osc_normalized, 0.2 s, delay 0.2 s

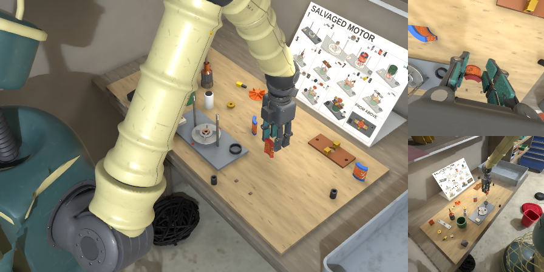R 648 -294 100, -1 -1 -100, -39 -92 1, 38. Base. Camera -261 -684 1068, 58 41 -70, 55 -83 -3

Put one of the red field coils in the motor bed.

[0.020, 0.331, 0.058, 0.001, -0.002, 0.026, 0.99, 0.000, 0.000, 0.000]
